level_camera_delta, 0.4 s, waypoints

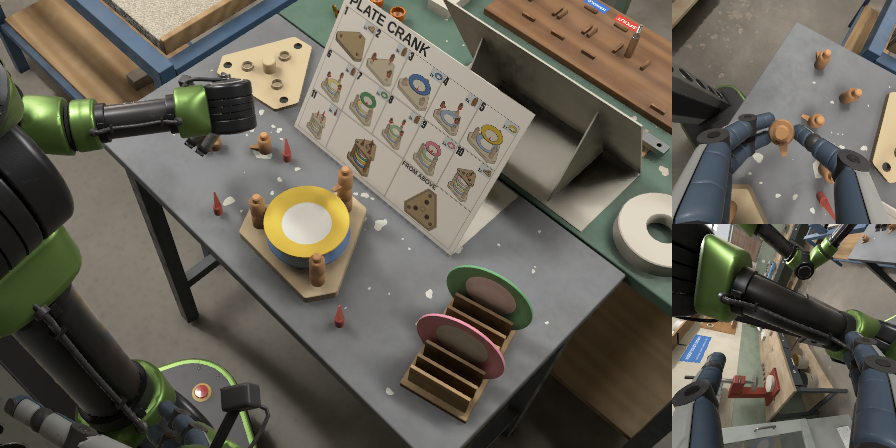R -189 599 203, -76 32 56, 51 84 21, 126, tips 0 -75 146, 12 74 147, -12 74 147. L -238 1044 876, -47 86 19, 36 -1 93, 19, tips 0 17 145, 12 -18 146, -12 -20 146. Base. Camera 2019, 0 84 55, 100 0 0

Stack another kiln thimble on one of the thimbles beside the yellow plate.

R500500500500500500500 L583463400499519500485t500492497i500507498m500509497 B500500500
